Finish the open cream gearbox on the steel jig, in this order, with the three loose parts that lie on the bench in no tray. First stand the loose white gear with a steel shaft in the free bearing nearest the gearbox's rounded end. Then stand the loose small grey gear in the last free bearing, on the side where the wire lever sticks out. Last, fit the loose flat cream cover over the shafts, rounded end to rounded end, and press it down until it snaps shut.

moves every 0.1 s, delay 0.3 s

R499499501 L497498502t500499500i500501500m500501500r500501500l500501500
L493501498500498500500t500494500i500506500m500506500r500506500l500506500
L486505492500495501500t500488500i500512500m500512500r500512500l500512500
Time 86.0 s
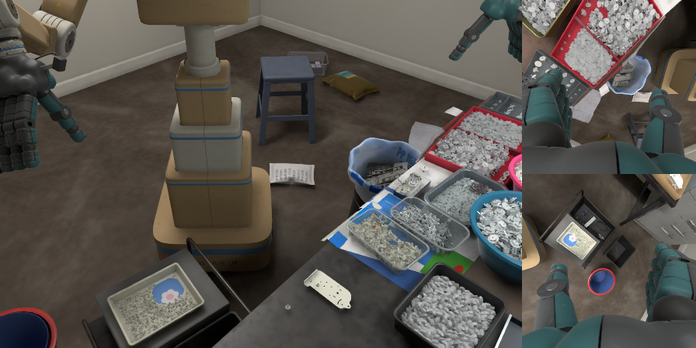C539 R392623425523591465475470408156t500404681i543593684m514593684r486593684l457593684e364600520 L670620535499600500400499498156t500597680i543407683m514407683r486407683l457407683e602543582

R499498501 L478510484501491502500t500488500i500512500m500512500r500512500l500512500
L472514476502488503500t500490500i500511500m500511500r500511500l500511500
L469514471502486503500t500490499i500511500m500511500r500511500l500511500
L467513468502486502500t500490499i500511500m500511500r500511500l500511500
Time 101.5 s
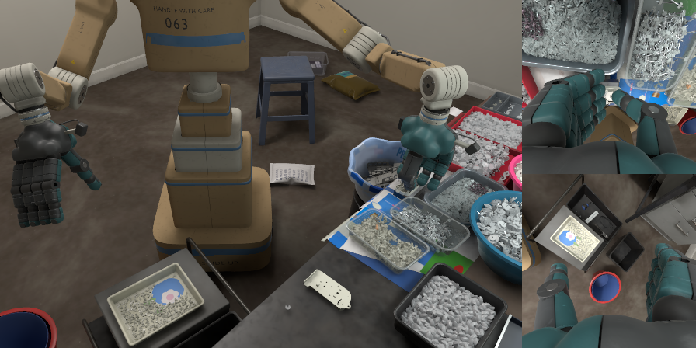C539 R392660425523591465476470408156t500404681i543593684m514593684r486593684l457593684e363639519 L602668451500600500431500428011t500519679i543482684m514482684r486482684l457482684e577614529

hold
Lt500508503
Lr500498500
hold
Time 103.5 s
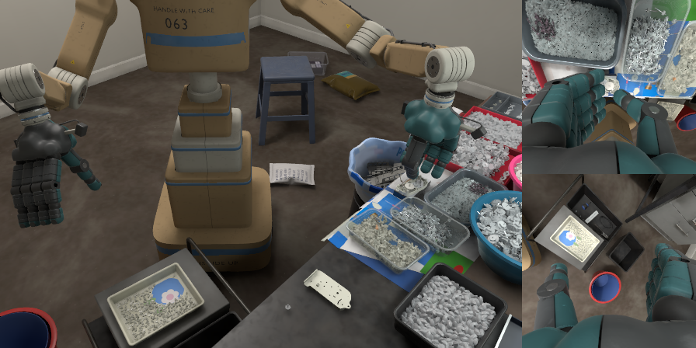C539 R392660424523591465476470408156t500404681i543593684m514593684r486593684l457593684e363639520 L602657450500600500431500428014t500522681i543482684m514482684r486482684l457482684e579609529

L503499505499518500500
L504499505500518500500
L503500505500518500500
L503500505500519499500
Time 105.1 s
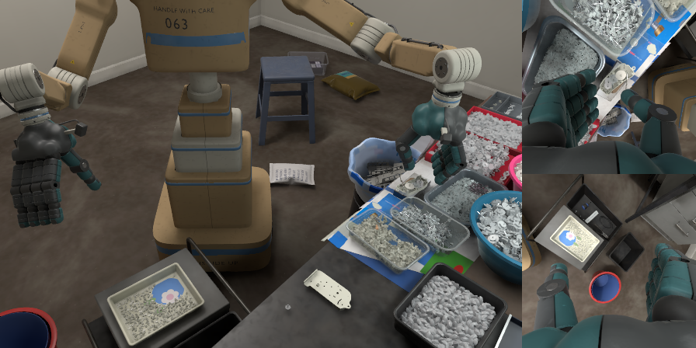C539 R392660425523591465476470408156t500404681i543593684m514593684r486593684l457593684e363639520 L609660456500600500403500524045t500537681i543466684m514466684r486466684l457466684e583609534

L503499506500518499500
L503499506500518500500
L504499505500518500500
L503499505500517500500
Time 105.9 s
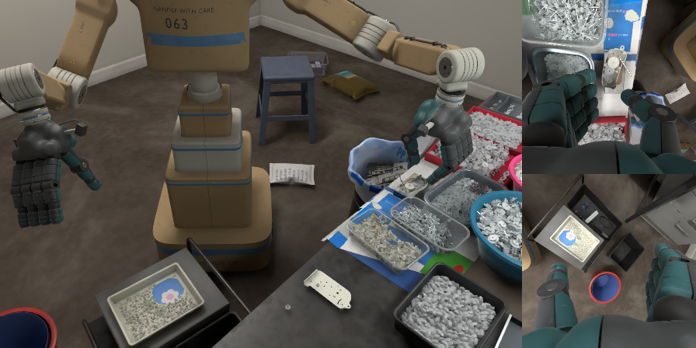C539 R392660425523591465476470408156t500404681i543593684m514593684r486593684l457593684e363639520 L612662460500600500431500572045t500537681i543466684m514466684r486466684l457466684e585609538

hold
hold
L499498501
hold
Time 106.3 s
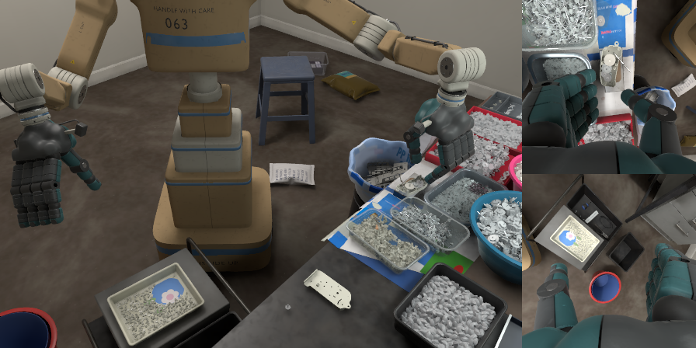C539 R392660424523591465476470408156t500404681i543593684m514593684r486593684l457593684e363639520 L613662460499600500438500578045t500537681i543466684m514466684r486466684l457466684e586609538

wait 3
L493503499499499499500t500498500i500501500m500501500r500501500l500501500
L488508496498499498500t500496498i500502499m500502499r500502499l500502499
L487511494498499498500t500498500i500502500m500502500r500502500l500502500
L489511495498499498500t500497499i500502500m500502500r500502500l500502500
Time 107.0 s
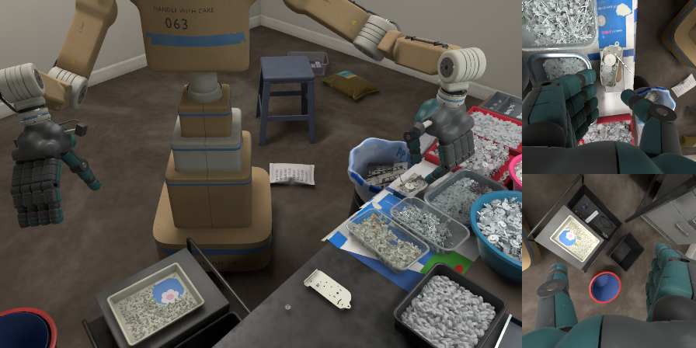C539 R392660425523591465476470408156t500404681i543593684m514593684r486593684l457593684e363639520 L613662460500600500438500578045t500537681i543466684m514466684r486466684l457466684e585609538

L492512498t500496499
L496511500t500499500
L498505502499500500500t500501500
L498500504
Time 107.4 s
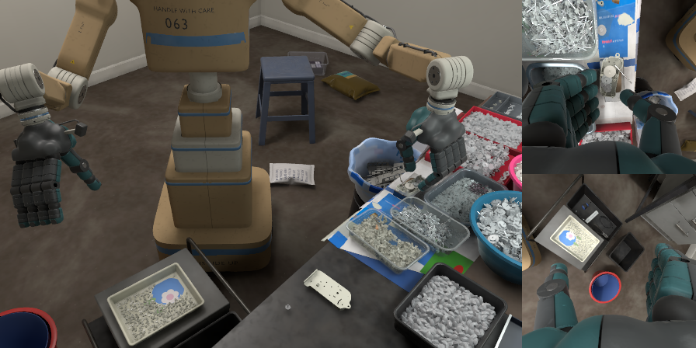C539 R392660424523591465475470408156t500404681i543593684m514593684r486593684l457593684e363639520 L609667457502600498436503577041t500535680i543468684m514468684r486468684l457468684e583613538

L498498504500499500500
L497498503500498500500
hold
hold
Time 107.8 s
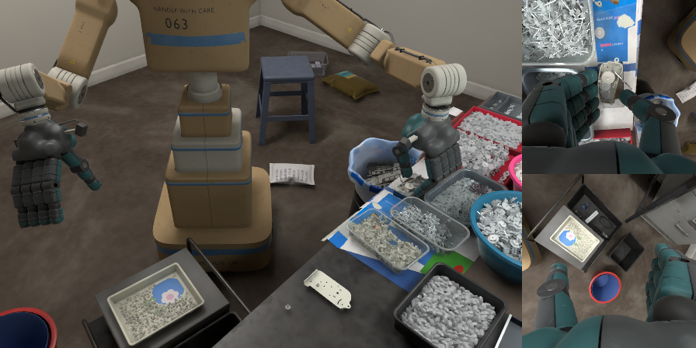C539 R392660424523591465476470408156t500404681i543593684m514593684r486593684l457593684e363639520 L607671457503600497436504577039t500533680i543469684m514469684r486469684l457469684e583615540

hold
L500498500500499500500
L500500500500498500500
L499501500
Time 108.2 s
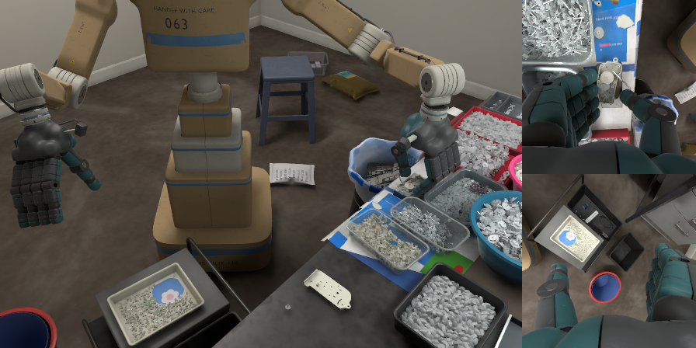C539 R392660425523591465475470408156t500404681i543593684m514593684r486593684l457593684e363639520 L607671458503600497435504576040t500534680i543469684m514469684r486469684l457469684e583615540

hold
hold
hold
hold
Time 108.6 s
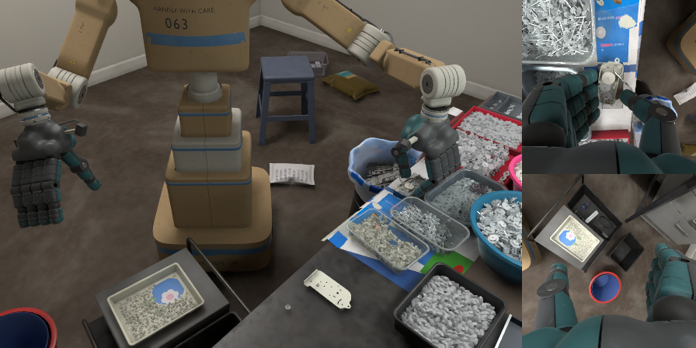C539 R392660424522591465476470408156t500404681i543593684m514593684r486593684l457593684e363639520 L607671457503600497434504575040t500534680i543469684m514469684r486469684l457469684e583616539

hold
hold
hold
L499496501
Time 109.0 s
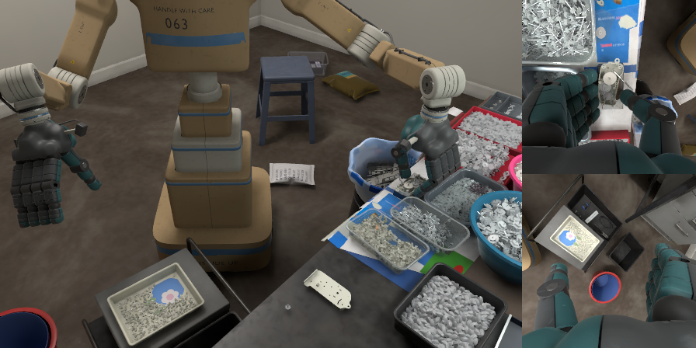C539 R392660425523591465476470408156t500404681i543593684m514593684r486593684l457593684e363639520 L607671457503600497434504575040t500534680i543469684m514469684r486469684l457469684e583616539

L500493501
L500489501
L499485502
L499482502
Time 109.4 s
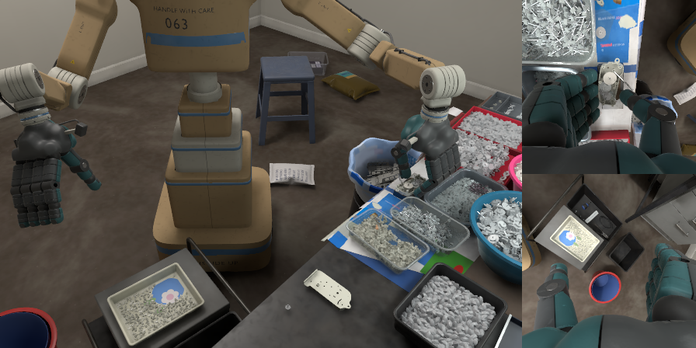C539 R392660425523591465476470408156t500404681i543593684m514593684r486593684l457593684e363639520 L607671457503600497434504575040t500534680i543469684m514469684r486469684l457469684e583616539

L499482501
L499487501
hold
hold
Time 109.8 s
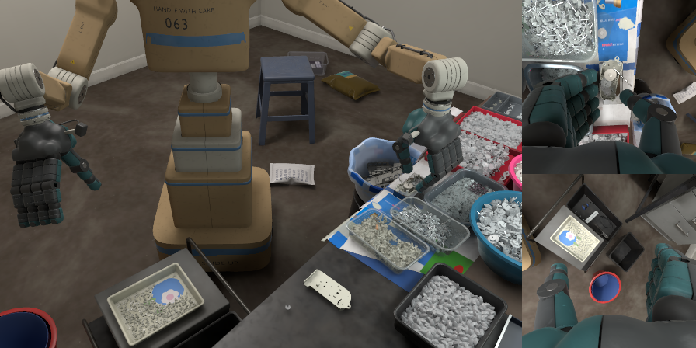C539 R392660425523591465476470408156t500404681i543593684m514593684r486593684l457593684e363639520 L607666457503600497434504575040t500534680i543469684m514469684r486469684l457469684e584613539

hold
hold
L499499506496498496500t500498500i500503500m500503500r500503500l500503500
L499500512492496491500t500492500i500509500m500509500r500509500l500509500
L500501516490495489500t500489500i500511500m500511500r500511500l500511500
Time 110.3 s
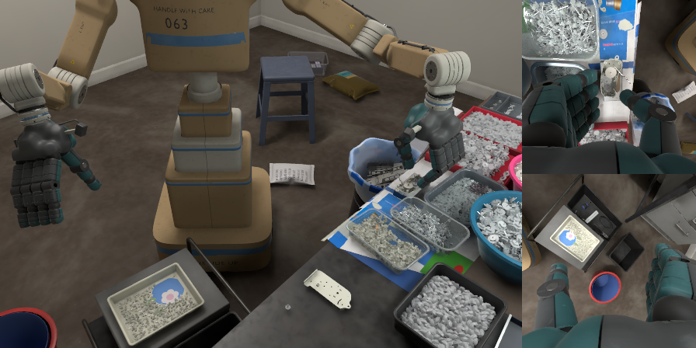C539 R392660424522591465475470408156t500404681i543593684m514593684r486593684l457593684e363639520 L607663457503600497434504575040t500534680i543469684m514469684r486469684l457469684e584612539

L499502516489494489500t500499500i500501500m500501500r500501500l500501500
L499503516489494489500t500496499i500501499m500501499r500501499l500501499
L499503517489494488500t500497500i500503500m500503500r500503500l500503500
L499503517489494488500i500505500m500505500r500505500l500505500
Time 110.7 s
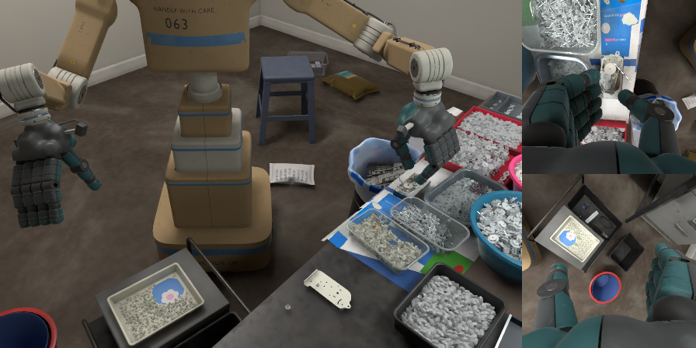C539 R392660425523591465476470408156t500404681i543593684m514593684r486593684l457593684e363639520 L608664461514598488431519570027t500529680i543476684m514476684r486476684l457476684e589614551

L499503516489495489500t500497500
L499502514490495490500t500501500i500499500m500499500r500499500l500499500
L499501512492496491500t500497500i500501500m500501500r500501500l500501500
L499500507495498495500t500499500
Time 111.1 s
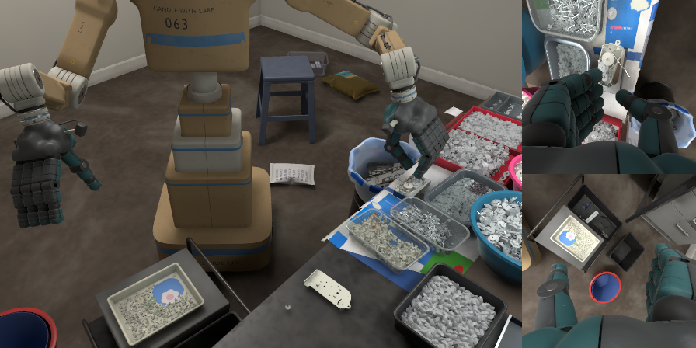C539 R392660425523591465475470408156t500404681i543593684m514593684r486593684l457593684e363639519 L608666467534590474431543558021t500526680i543479683m514479683r486479683l457479683e593614567

Li500501500m500501500r500501500l500501500
Lt500496499i500502499m500502499r500502499l500502499
Lt500499500i500501500m500501500r500501500l500501500
hold
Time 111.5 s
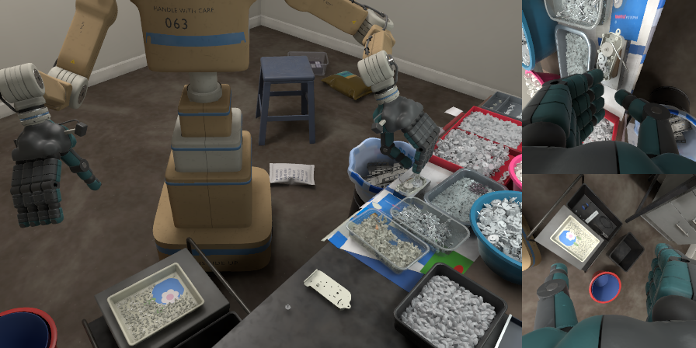C539 R392660425523591465475470408156t500404681i543593684m514593684r486593684l457593684e363639519 L608667472546582466434558548018t500524680i543480683m514480683r486480683l457480683e592616576

Lt500497499i500502500m500502500r500502500l500502500
Lt500500501i500499500m500499500r500499500l500499500
Lt500500501
hold
L499498502
L500499508503500504500
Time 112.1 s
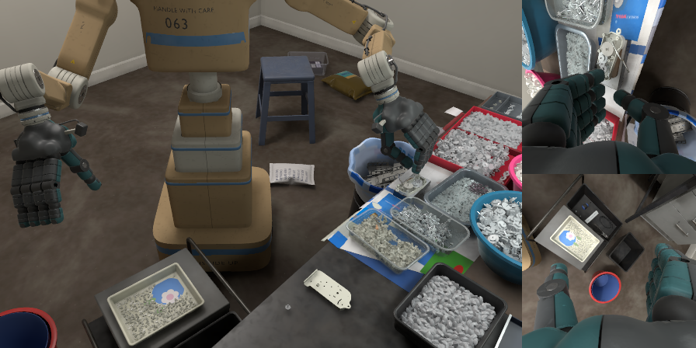C539 R392660425523591465476470408156t500404681i543593684m514593684r486593684l457593684e363639519 L608668472546582466434557548016t500523680i543481683m514481683r486481683l457481683e593616576

L501500515506500508500
L501503516506500508500
L501506514505500507500
L500510508503500505500
L500511503
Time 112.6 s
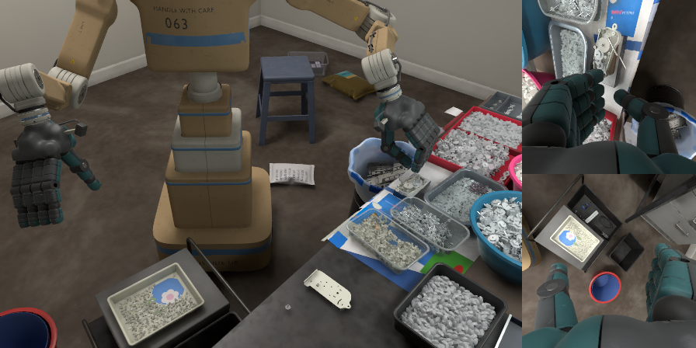C539 R392660424523591465475470408156t500404681i543593684m514593684r486593684l457593684e363639519 L608668473543585468432553550017t500523680i543480683m514480683r486480683l457480683e595611577

L500507502
hold
hold
hold
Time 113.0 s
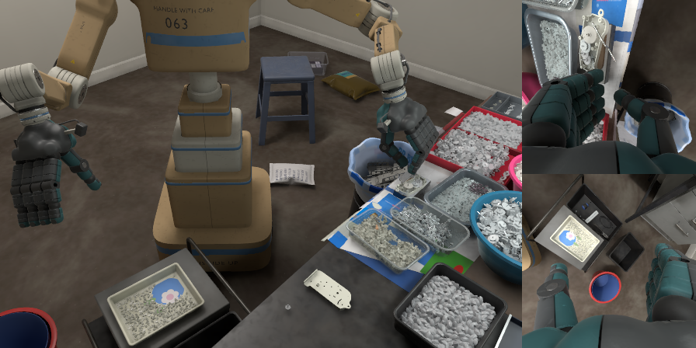C539 R392660425523591465475470408156t500404681i543593684m514593684r486593684l457593684e363639519 L608673478535590474427544553017t500523680i543480683m514480683r486480683l457480683e595610578

L499498501
hold
hold
hold
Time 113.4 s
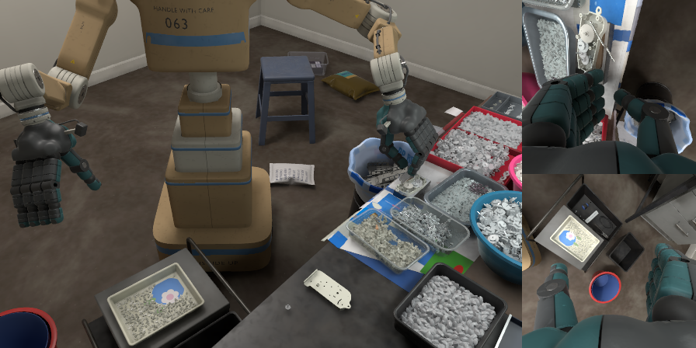C539 R392660425523591465476470408156t500404681i543593684m514593684r486593684l457593684e363639519 L608674478535590474427544553017t500523680i543480683m514480683r486480683l457480683e595611578

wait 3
L500497500
L500497499
hold
L500498500
L500497500
hold
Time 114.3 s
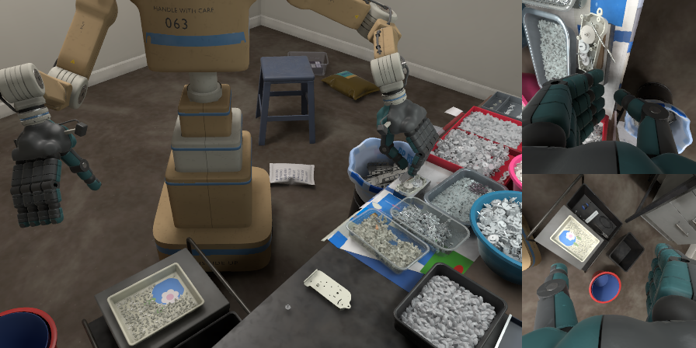C539 R392660425523591465475470408156t500404681i543593684m514593684r486593684l457593684e363639519 L608674478535590474427544553017t500523680i543480683m514480683r486480683l457480683e595611578

L499496501
L499496501
L499496500
L500496500
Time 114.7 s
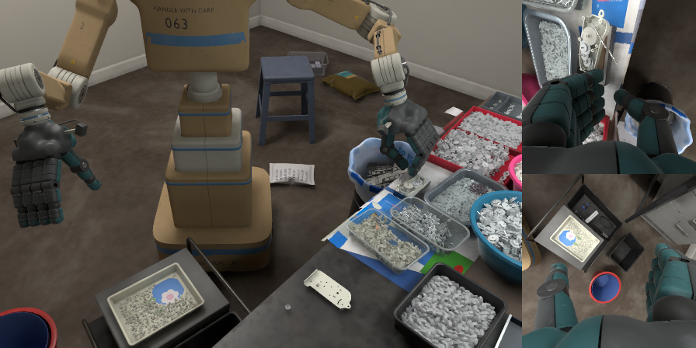C539 R392660425523591465475470408156t500404681i543593684m514593684r486593684l457593684e363639519 L609674477535590474427544553017t500523680i543480683m514480683r486480683l457480683e595612577

hold
L499496501
hold
hold
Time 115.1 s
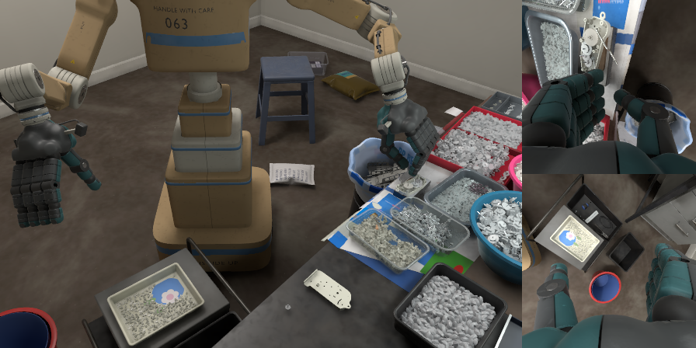C539 R392660425523591465475470408156t500404681i543593684m514593684r486593684l457593684e363639519 L608673477535590474427544553017t500523680i543480683m514480683r486480683l457480683e595612577

L500498501
hold
hold
hold
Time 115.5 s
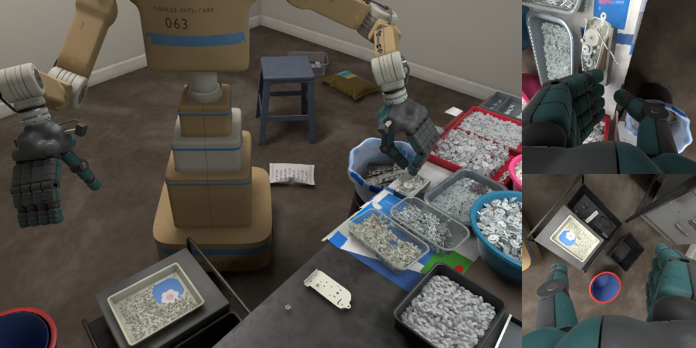C539 R392660425523591465475470408156t500404681i543593684m514593684r486593684l457593684e363639519 L608673476535590474427544553017t500523680i543480683m514480683r486480683l457480683e595611577

L499497501
L500497501
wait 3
L499491502
L498486501500499499500
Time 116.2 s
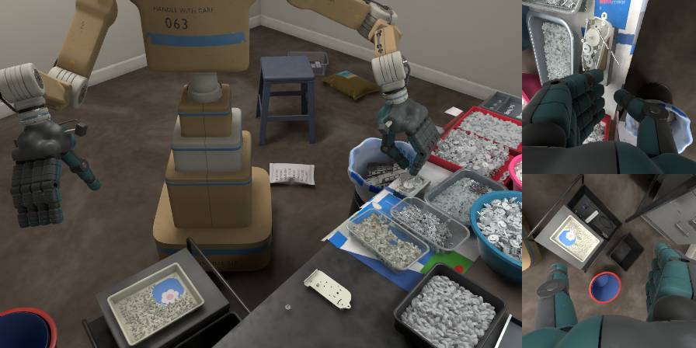C539 R392660425523591465475470408156t500404681i543593684m514593684r486593684l457593684e363639519 L609672476535590474427544553017t500523680i543480683m514480683r486480683l457480683e595611577

L496487496498495496500
L494491490496491494500
L492495487495489492500
L491496487496489492500
L493497492497493495500
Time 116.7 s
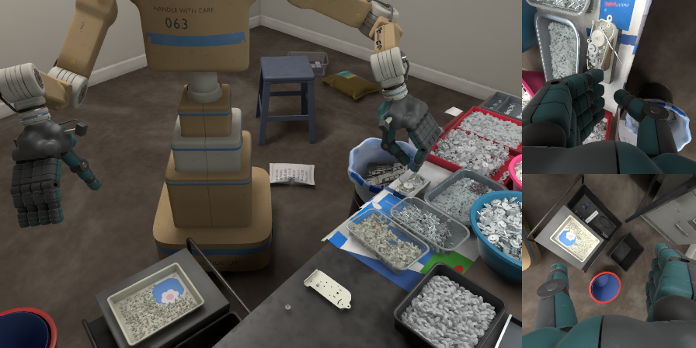C539 R392660425522591465475470408156t500404681i543593684m514593684r486593684l457593684e363639519 L608669476538589474427546550017t500523680i543480683m514480683r486480683l457480683e595611576

hold
hold
hold
hold
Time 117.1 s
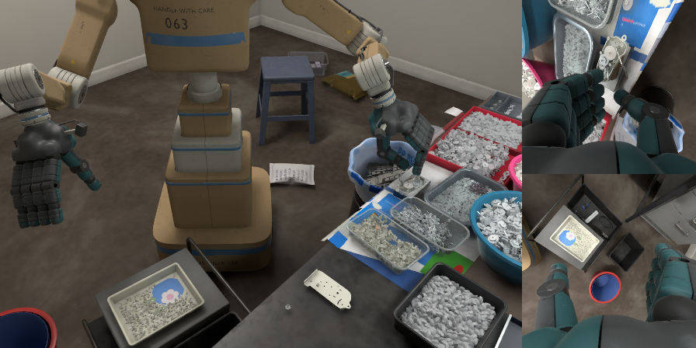C539 R392660424522591465476470408156t500404681i543593684m514593684r486593684l457593684e363639519 L605668470550583475425555537017t500523680i543480683m514480683r486480683l457480683e587625568

hold
hold
hold
hold
L497486499t500498500i500501500m500501500r500501500l500501500
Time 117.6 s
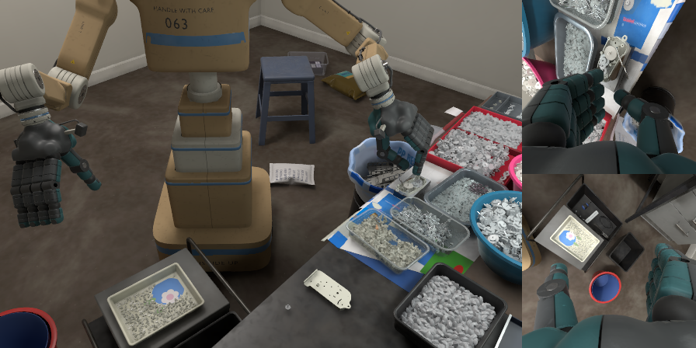C539 R392660425523591465475470408156t500404681i543593684m514593684r486593684l457593684e363639519 L605668470550583475426556537017t500523680i543480683m514480683r486480683l457480683e587625568

L494473497t500497499
L491460495t500499500
L489453496t500496499i500501500m500501500r500501500l500501500
L489447495501500500500t500500501
L489447494502501500500t500501500
L490448489502503500500t500501500
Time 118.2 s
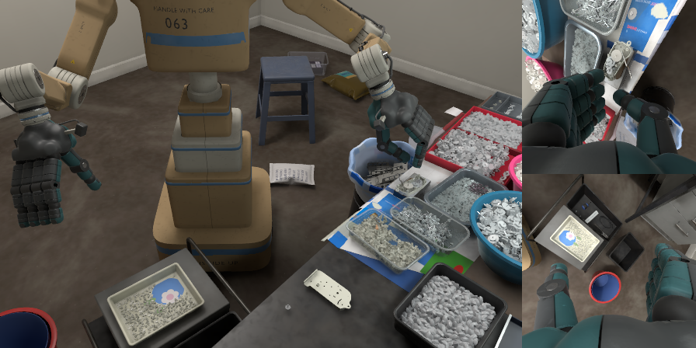C539 R392660424522591465476470408156t500404681i543593684m514593684r486593684l457593684e363639519 L603658469550583475426556537014t500522680i543481683m514481683r486481683l457481683e589620565

L492450483502505500500
L493453475502508501500
L493458468502511502500
L491464463502513503500
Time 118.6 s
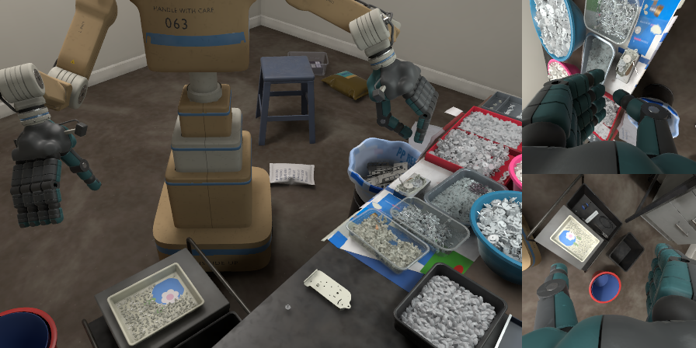C539 R392660425522591465475470408156t500404681i543593684m514593684r486593684l457593684e363639519 L599636465549583475427555539014t500521680i543482683m514482683r486482683l457482683e592609555

L488470460502514503500
L485474459502516502500
L482478459502517502500
L479481460501517502500
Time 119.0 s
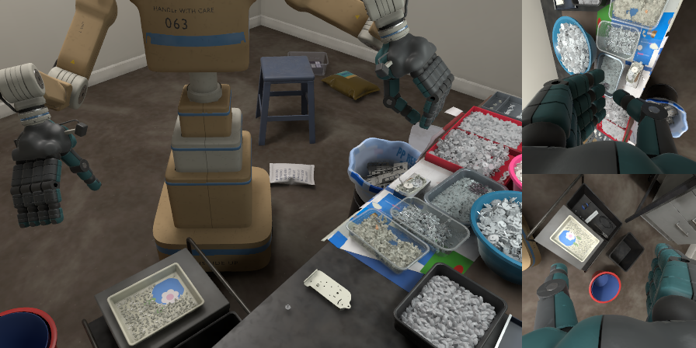C539 R392660424522591465475470408156t500404681i543593684m514593684r486593684l457593684e363639519 L595619451542586471432551553013t500521680i543482683m514482683r486482683l457482683e588604539

L477483462501518501500
L474485465501518500500
L472486467501518499500
L470486469502517498500
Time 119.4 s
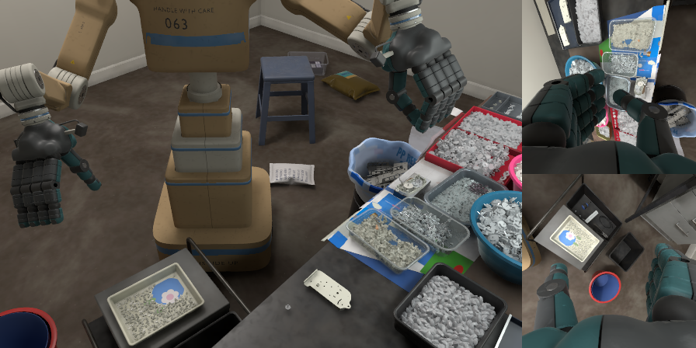C539 R392660424522591465475470408156t500404681i543593684m514593684r486593684l457593684e363639520 L588609432529589466445545570013t500521680i543482683m514482683r486482683l457482683e577601520

L468486471502518498500
L466487473501518498500
L465487475501517498500
L464486478502517497500
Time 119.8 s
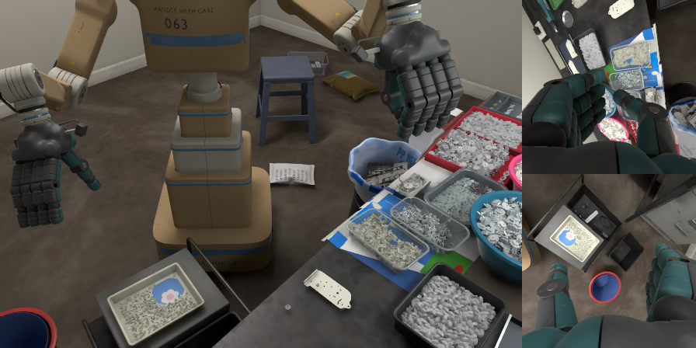C539 R392660425522591465475470408156t500404681i543593684m514593684r486593684l457593684e363639520 L576604417520591463466542584013t500521680i543482683m514482683r486482683l457482683e564595507

L463485481502517497500
L462485483501517497500
L462484485501518496500
L462483488501518496500
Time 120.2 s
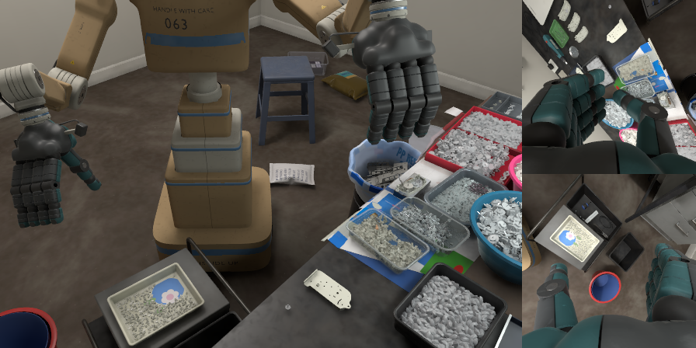C539 R392660424522591465475470408156t500404681i543593684m514593684r486593684l457593684e363639520 L561598405512592462492539592013t500521680i543482683m514482683r486482683l457482683e552587497

L461482490501517496500
L461481492501517495500
L461480494501517495500
L462479497501517495500
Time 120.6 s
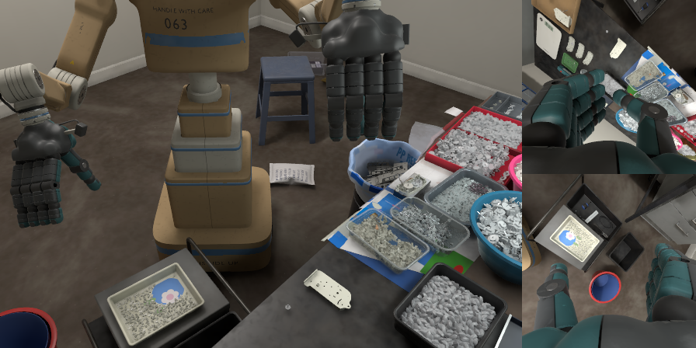C539 R392660424522591465475470408156t500404681i543593684m514593684r486593684l457593684e363639520 L545592398506593463519535592013t500521680i543482683m514482683r486482683l457482683e540579491

L463479500501516495500
L468480502501514496500
L476484503501511497500
L488490503
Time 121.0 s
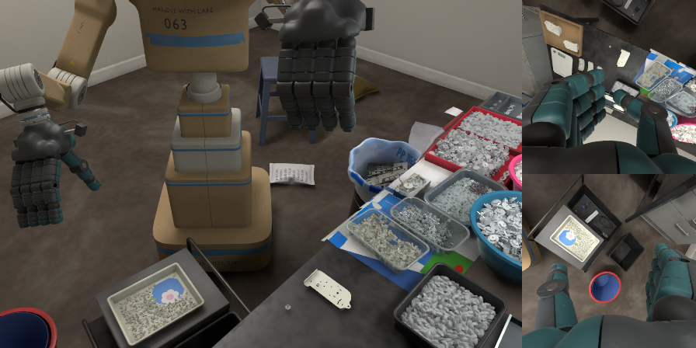C539 R392660424523591465475470408156t500404681i543593684m514593684r486593684l457593684e363639520 L528584394504593464544531584013t500521680i543482683m514482683r486482683l457482683e528569488

L497497503500502500500
hold
hold
hold
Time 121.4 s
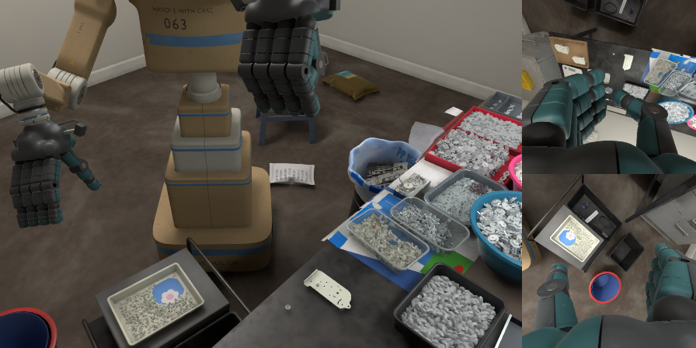C539 R392660425523591465475470408156t500404681i543593684m514593684r486593684l457593684e363639520 L517578394503594465559527576013t500521680i543482683m514482683r486482683l457482683e521561487

R500500501 L500501504
R500504501e502505496 L500505503e497501499
R501509502e502510496 L501510502e496505499
R501512501e502513496 L501514502e497510498
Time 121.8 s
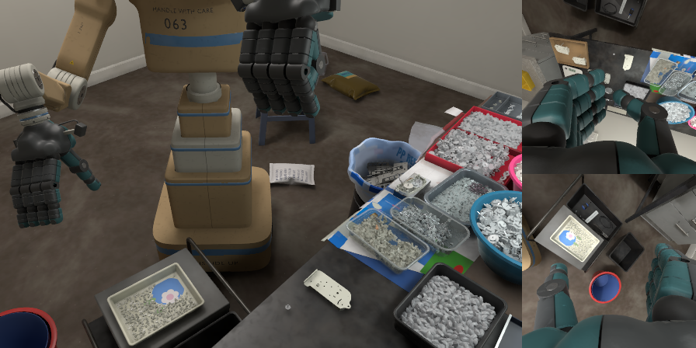C539 R392660424523591465475470408156t500404681i543593684m514593684r486593684l457593684e363639520 L517578394503594465559527576013t500521680i543482683m514482683r486482683l457482683e521562487

R500515501e502516495 L501515503e498514498
R500519501e501520496 L501520503e498519497
R500522501e502522496 L500523502e498522496
R501524501e502523497 L500526502e499526496
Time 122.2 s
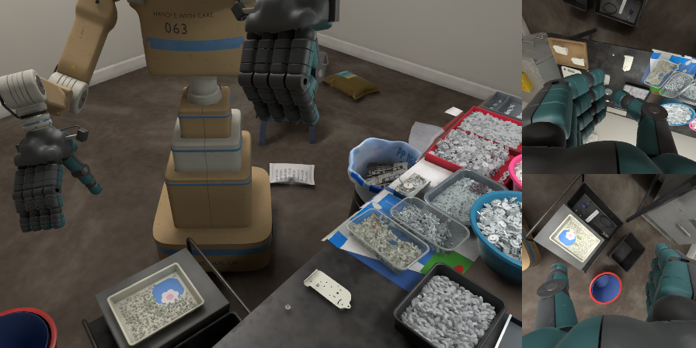C539 R392665424523591465475470408156t500404681i543593684m514593684r486593684l457593684e363643520 L517582394503594465559527576013t500521680i543482683m514482683r486482683l457482683e521567486

R501523501e502522497 L501525503e499524496
R500521502e501521496 L501521503e498520496
R500518501500500500500e501520495 L500518502500500500500e497517496
R500518501e501520494 L500519503e498519496
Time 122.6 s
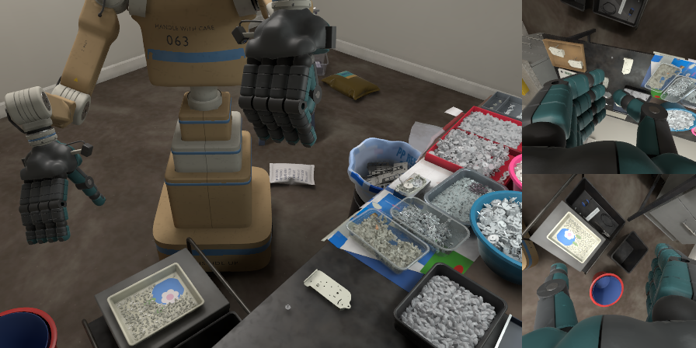C539 R392675425523591465476470408156t500404681i543593684m514593684r486593684l457593684e362653520 L517593393503593465559527576013t500521680i543482683m514482683r486482683l457482683e522579485

R500519501e501520495 L501520502e498520496
R500518501e501520495 L501519502e498519496
R501517501e501520494 L500518502e498518495
R501518501e501520494 L500519502e498520495
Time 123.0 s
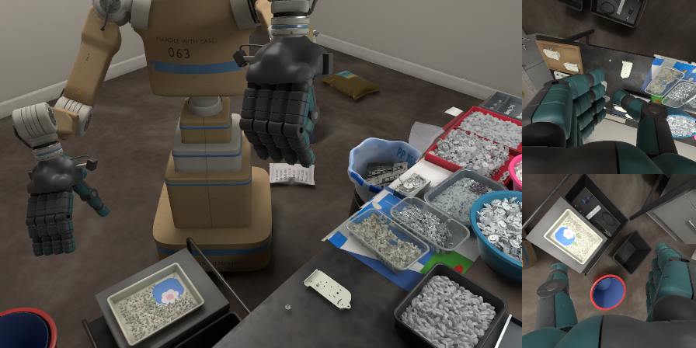C539 R392684425523591465475470408156t500404681i543593684m514593684r486593684l457593684e361663519 L517602394503594465559527576013t500521680i543482683m514482683r486482683l457482683e523591483

R500519501e500520495 L501521502e498520495
R500518501e500520495 L501524501501500500500e498520495
R500517501e500520494 L501526499502500500500e497520495
R500519501e500521494 L500532497502500500500e496523494
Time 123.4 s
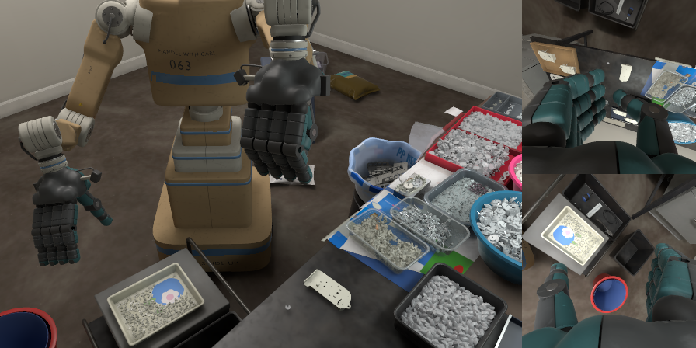C539 R392693425523591465476470408156t500404681i543593684m514593684r486593684l457593684e360673519 L517611393503594465559527576013t500521680i543482683m514482683r486482683l457482683e524602481

R500519501e500521494 L500533497502500500500e497524494
R500518501e500521494 L500533498502500500500e497524494
R500519501e500521494 L501534498502500500500e497524494
R501519501501500500500e500521494 L501535498502500501500e497524494
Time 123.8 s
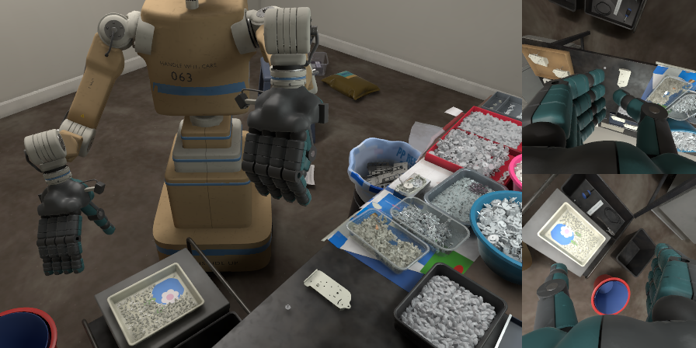C539 R392703425523591465475471408156t500404681i543593684m514593684r486593684l457593684e359682518 L517624392503594467559525577013t500521680i543482683m514482683r486482683l457482683e524613479

R501519501e500521494 L501537497503500501500e497525494
R500519501500500500500e499522495 L501537497503500500500e496525494
R500519501e499522496 L500537497503500500500e496526493
R500518501e499522495 L500537498502500500500e496527493
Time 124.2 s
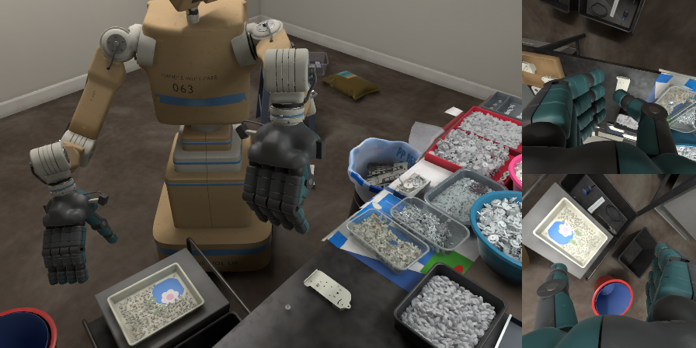C539 R392712425523591466476471407156t500404681i543593684m514593684r486593684l457593684e357691517 L517640390503596471559522577013t500521680i543482683m514482683r486482683l457482683e524626477

R500518501e499521495 L500536498502500500500e497526494
R500518501e499521495 L500536498503500500500e497525494
R500517500e499521495 L500536498503500500500e497525493
R500517500e499521495 L501537498503500500500e497526493
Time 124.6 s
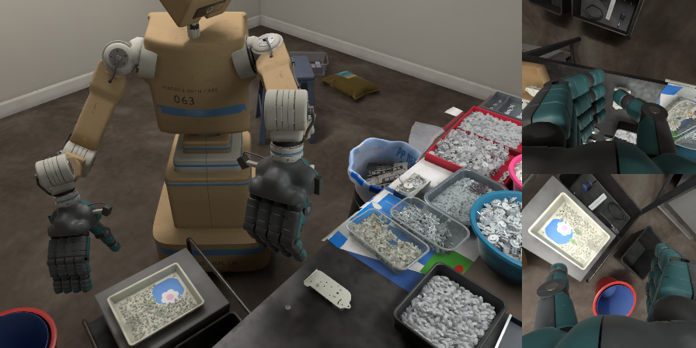C539 R392721425523591466476471407156t500404681i543593684m514593684r486593684l457593684e355701516 L517657388503597475559519578013t500521680i543482683m514482683r486482683l457482683e524639474

R500518501e499522495 L501538498503500500500e497527493
R501518501e498522495 L501538498503500500500e497527493
R500517500e498522495 L500543498503500501500e498530493
R501517498500500500500e496521494 L500556496504500502500e499537494
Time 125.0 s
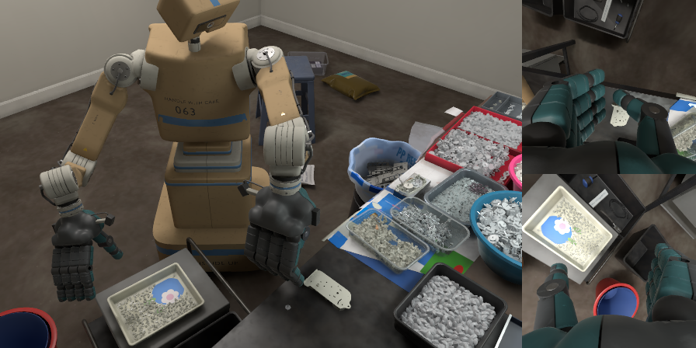C539 R392729425523591466476471407156t500404681i543593684m514593684r486593684l457593684e353710515 L517672387503598479559516579013t500521680i543482683m514482683r486482683l457482683e524652472

R501500498e500502495 L502504497501500500500t500509505i500498500m500498500r500498500l500498500e498500498
R501494498e503493499 L502503497t500513508e499493502
Lt500514508r500497501
R500498505 L502507504
